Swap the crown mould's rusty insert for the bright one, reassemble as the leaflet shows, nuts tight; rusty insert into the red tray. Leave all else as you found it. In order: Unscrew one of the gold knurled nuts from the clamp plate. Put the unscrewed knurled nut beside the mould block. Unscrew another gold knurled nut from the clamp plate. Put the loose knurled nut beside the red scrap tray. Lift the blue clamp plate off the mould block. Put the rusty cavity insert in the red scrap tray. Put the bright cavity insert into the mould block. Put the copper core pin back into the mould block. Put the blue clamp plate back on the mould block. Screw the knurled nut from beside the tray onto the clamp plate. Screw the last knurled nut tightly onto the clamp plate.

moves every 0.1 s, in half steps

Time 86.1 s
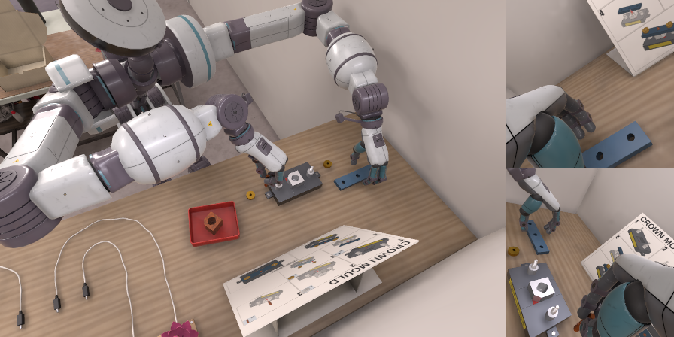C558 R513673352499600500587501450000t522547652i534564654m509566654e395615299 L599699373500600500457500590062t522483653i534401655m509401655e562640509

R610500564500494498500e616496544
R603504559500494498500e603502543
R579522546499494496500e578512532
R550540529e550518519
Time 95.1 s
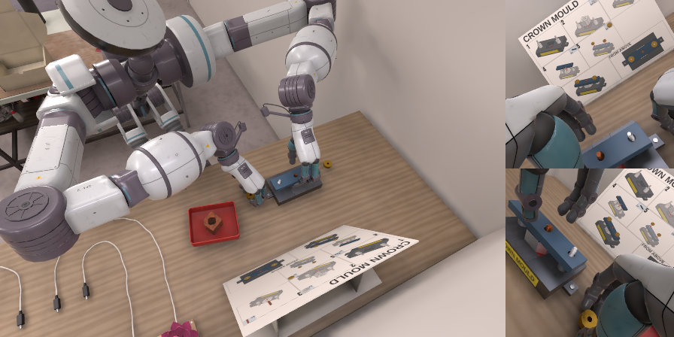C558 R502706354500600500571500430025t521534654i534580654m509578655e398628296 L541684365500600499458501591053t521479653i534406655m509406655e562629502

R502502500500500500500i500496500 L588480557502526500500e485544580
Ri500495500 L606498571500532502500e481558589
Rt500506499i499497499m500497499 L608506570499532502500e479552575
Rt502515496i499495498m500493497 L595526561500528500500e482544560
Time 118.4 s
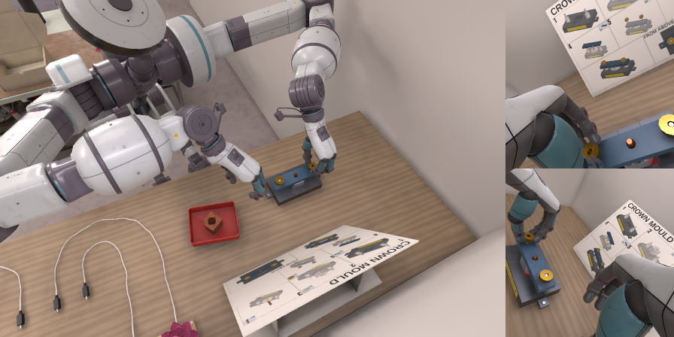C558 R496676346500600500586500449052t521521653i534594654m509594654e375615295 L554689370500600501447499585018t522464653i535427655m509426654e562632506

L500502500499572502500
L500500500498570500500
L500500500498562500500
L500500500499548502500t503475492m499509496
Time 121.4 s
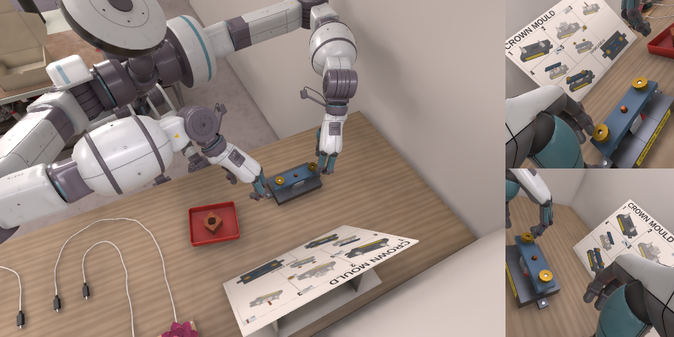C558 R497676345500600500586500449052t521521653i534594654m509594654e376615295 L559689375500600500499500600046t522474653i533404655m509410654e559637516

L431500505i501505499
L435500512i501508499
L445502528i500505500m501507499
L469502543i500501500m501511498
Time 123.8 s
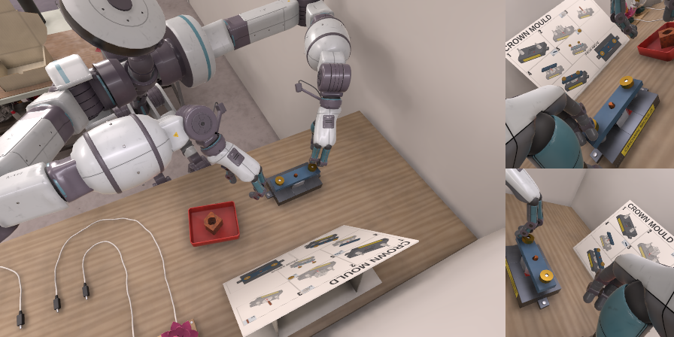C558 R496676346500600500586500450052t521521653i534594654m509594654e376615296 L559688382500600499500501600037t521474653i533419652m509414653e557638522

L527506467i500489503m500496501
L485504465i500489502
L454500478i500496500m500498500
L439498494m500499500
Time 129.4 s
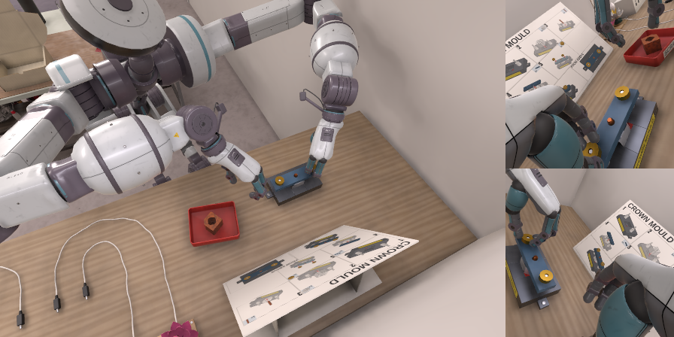C558 R497676346500600500586500450052t521521653i534594654m509594654e376615296 L554689371501600500519500598019t524463653i534424654m509424654e560628509

L498498500500556502500m500510496
L498498500500556500500t496480494
L498498500500556500500t496477492i498513495m501510495e513510462
L497498503500558500500t495474491i497515495m500511495
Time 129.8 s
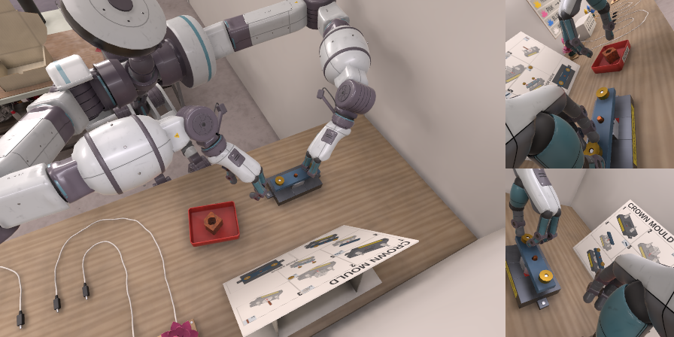C558 R497676345500600500586500449052t521521653i534594654m509594654e376615296 L554689371501600499560500580017t526462653i534423654m508426654e563630502

L497498503500558502500t495471489i497517494m500512494
L497498503500558502500
L495498503502556500500t493473490
L499498502500500500500
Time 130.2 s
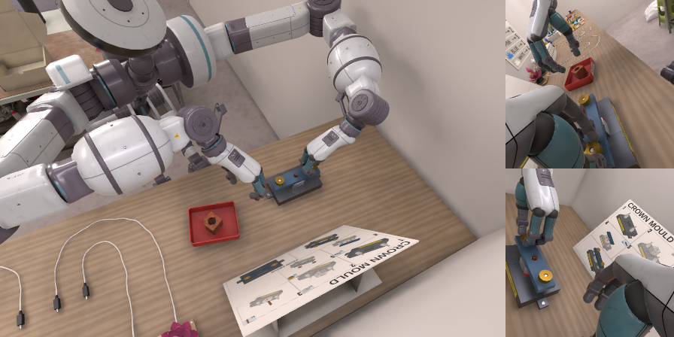C558 R497676345500600500586500449052t521521653i534594654m509594654e376615295 L554689370500600498587501549016t529461652i533422655m507428653e565629491

L499498502t490473490
hold
hold
Lt491473489
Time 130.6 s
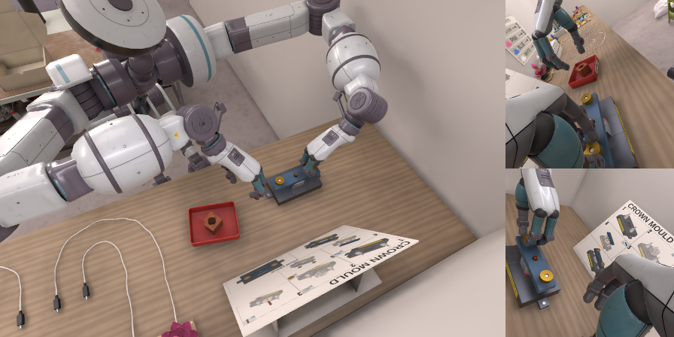C558 R497676346500600500586500449052t521521653i534594654m509594654e376615296 L554689370500600498581501558016t527461653i534422655m508427654e564630494

hold
L499498502500508500500
L499498502500520500500t490473490
L498498500500530500500
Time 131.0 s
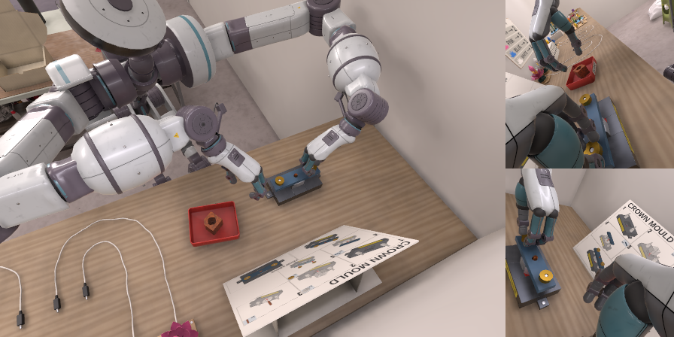C558 R497676346500600500586500449052t521521653i534594654m509594654e376615296 L555689370500600498583501555016t527461652i534422655m508427654e565630493

L498498500502536500500t489473490
L499498502502530500500
Lt488473489m501510495
L497498505500508500500
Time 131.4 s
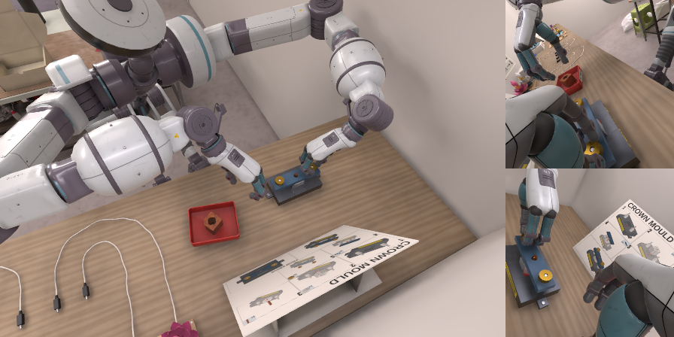C558 R497676345500600500586500449052t521521653i534594654m509594654e376615296 L555689370499600498592501538016t527461653i534421655m508428653e565629487

hold
Lt490474490i498518494m500509495
Lt493487496i499509497m500504498
L497496505t500501500i499500500m500499500
Li499499500
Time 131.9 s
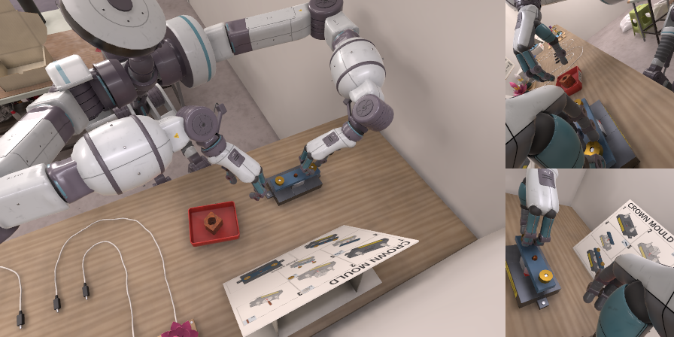C558 R497676345500600500586500449052t521521653i534594654m509594654e376615295 L554689370499600498593501537019t528463653i534420655m507427654e565629487

hold
Lt499500500i500499500m500499500
L499496504t499501500i500499500m500498500
L499490504t498505500i500495500m501493500
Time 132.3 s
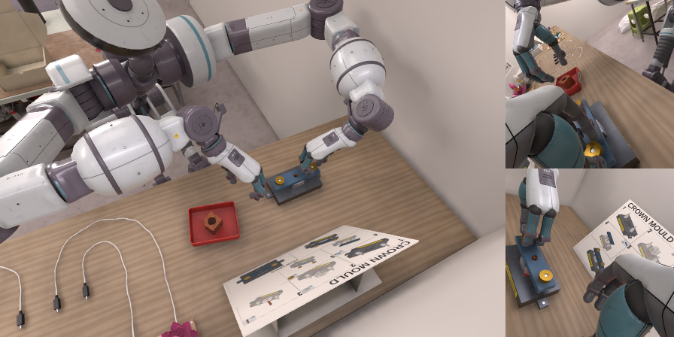C558 R497676345500600500586500449052t521521653i534594654m509594654e376615295 L554689370499600498593501536021t528464653i534419655m507426654e565629487

L499482502t495510500i500492500m502485500
L500468502t495511500i500490500m502480500
L502448500t496511500i500490500
L521442509502494500500t498510500i500490499m500490500
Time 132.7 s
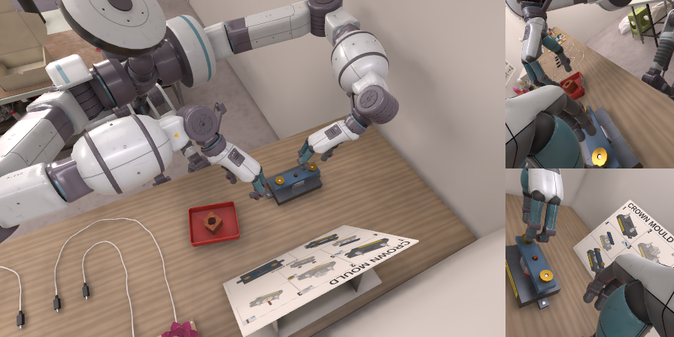C558 R497676346500600500586500450052t521521653i534594654m509594654e376615296 L555680371500600498593501536051t522477653i534407655m509405654e565627487

L552452526502488500500
L580472540502482500500i500497500m500498501
L594490547502478500500
L589498544502480500500e499516529
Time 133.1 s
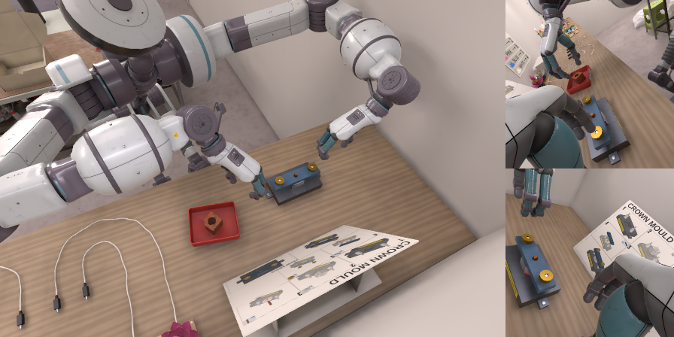C558 R497676346500600500586500450052t521521653i534594654m509594654e375615295 L572675379500600499587501549060t522482653i534402655m509402655e564626493

L575500537502484500500e499516523
L554502526501488498500
L532500515501492498500
L516500506501496498500
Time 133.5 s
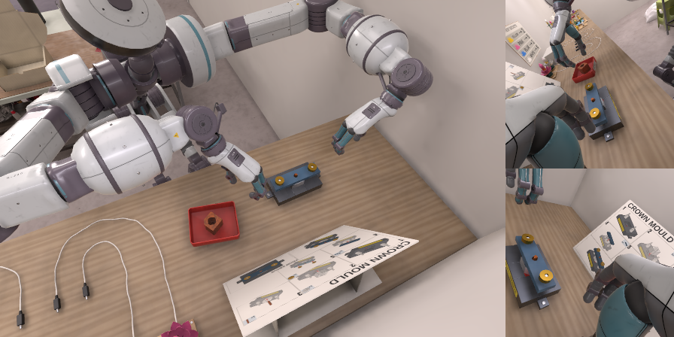C558 R497676346500600500586500449052t521521653i534594654m509594654e376615295 L582675384500600500583500555060t522482653i534402655m509402655e563629497

L507500502
hold
hold
hold
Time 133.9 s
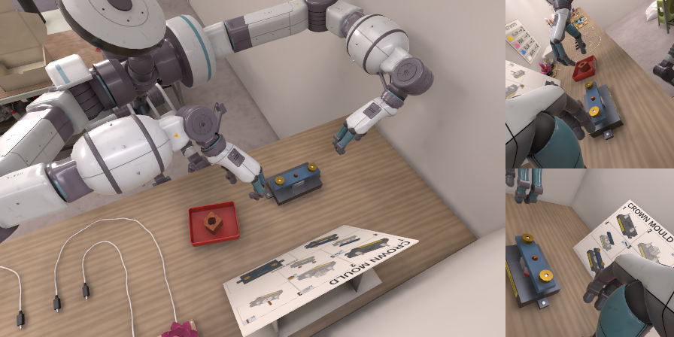C558 R497676346500600500586500449052t521521653i534594654m509594654e376615295 L583675385501600500583499556060t522482653i534402655m509402655e563629497

hold
hold
hold
hold
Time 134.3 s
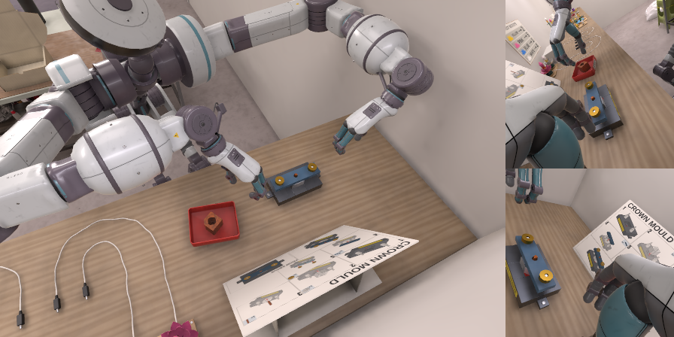C558 R497676346500600500586500449052t521521653i534594654m509594654e376615295 L582675385501600500583499556060t522482653i534402655m509402655e563628497

done
